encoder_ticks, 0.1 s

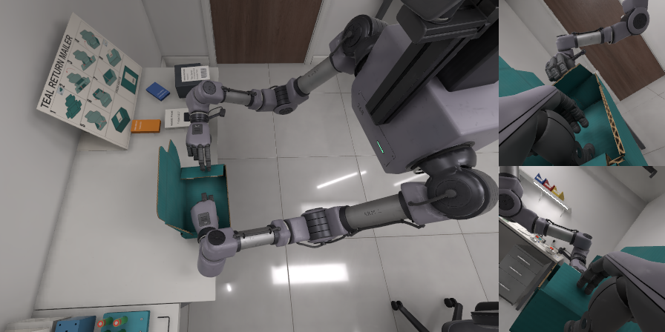R joints 23 12 95 85 -88 -60, 535 -112 887, 10 61 -78, 13 77 62, 50, tips 15 15 124, 23 80 125, 5 79 125, -11 40 66, -27 37 60. L joints 32 -6 77 59 -98 -73, 556 25 822, 0 -44 -90, 1 90 -44, 26, tips 16 -28 122, 22 -69 126, 5 -70 125, -11 -40 66, -27 -38 60. Torso joints 382. Base. Camera 504 262 1667, -13 -39 -91, -97 25 3
2310,2185,3133,3011,1050,1366,50,15,15,124,23,80,125,5,79,125,-11,40,66,-27,37,60,2415,1981,2923,2716,938,1221,26,16,-28,122,22,-69,126,5,-70,125,-11,-40,66,-27,-38,60,382,0,0,2048

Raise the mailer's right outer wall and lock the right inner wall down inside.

2306,2163,3141,2973,1039,1368,53,15,14,124,24,85,125,5,79,125,-11,40,66,-27,37,60,2404,1983,2911,2718,947,1205,58,10,4,124,23,-69,126,5,-70,125,-11,-40,66,-27,-38,60,381,0,0,2048
